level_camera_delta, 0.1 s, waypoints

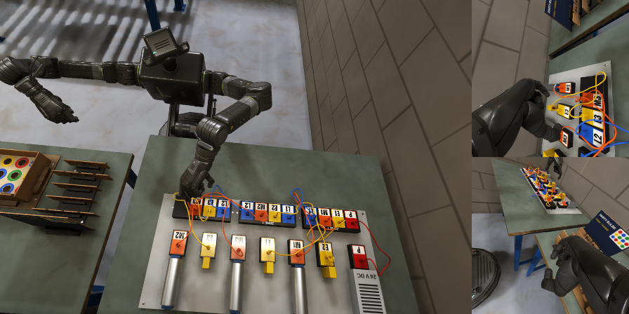R -579 757 563, 20 97 17, 66 0 -75, 12, tips 17 28 106, 17 66 108, 6 43 74, -10 40 66, -21 39 59. L -65 720 249, 26 91 -33, 78 1 62, 43, tips 14 -7 120, 15 -88 122, 6 -43 74, -10 -40 66, -21 -39 60. Base. Camera 1742, 7 88 47, 100 -8 0

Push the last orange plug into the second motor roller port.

R500500500499500501501t500499500i500501500m500500499r500499499l500500499 L517489522510498507499t499500500i500500500m500500500r500500500l500500500
